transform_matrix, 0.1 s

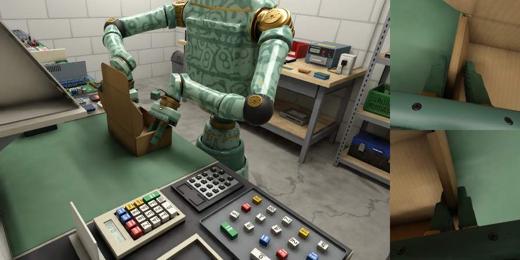R 448 -108 40, -1 -1 -100, -1 -100 1, 9. L 471 100 43, 62 9 -78, 0 -99 -11, 25. Base. Camera 889 765 504, -60 -65 -47, -75 66 5
right matrix: 1.000 -0.006 -0.009 0.448 -0.006 -1.000 -0.013 -0.108 -0.009 0.013 -1.000 0.040; gripper: 0.009
left matrix: 0.786 0.001 0.618 0.471 -0.067 -0.994 0.087 0.100 0.614 -0.110 -0.781 0.043; gripper: 0.025
base: 0.000 0.000 0.000

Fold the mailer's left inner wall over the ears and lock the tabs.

right matrix: 1.000 -0.001 -0.011 0.447 -0.001 -1.000 -0.018 -0.108 -0.011 0.018 -1.000 0.037; gripper: 0.006
left matrix: 0.797 -0.002 0.603 0.472 -0.123 -0.980 0.159 0.110 0.591 -0.201 -0.781 0.035
base: 0.000 0.000 -0.001
